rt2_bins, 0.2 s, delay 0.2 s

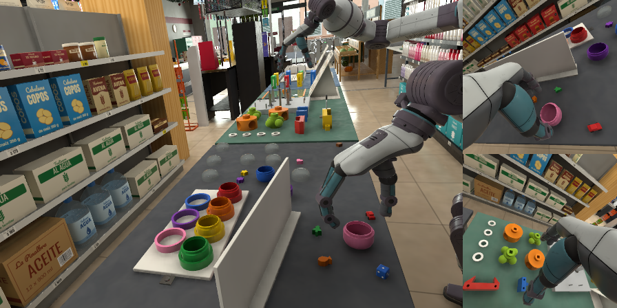R 763 58 272, 0 0 -100, 100 0 0, 119, tips 21 -14 152, 30 130 154, 6 130 155. L 300 809 78, 1 2 -100, -77 -63 -2, 83, tips 21 -6 153, 30 -109 155, 6 -109 155. Base. Camera 179 1320 402, 58 -73 -35, -80 -58 -12

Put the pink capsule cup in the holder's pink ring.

0 128 128 128 128 128 128 0 128 128 128 128 128 128 128 128 128 128 128 127 127 128 128 77 128 128 128 128 128 128 128 128 128 128 128 128
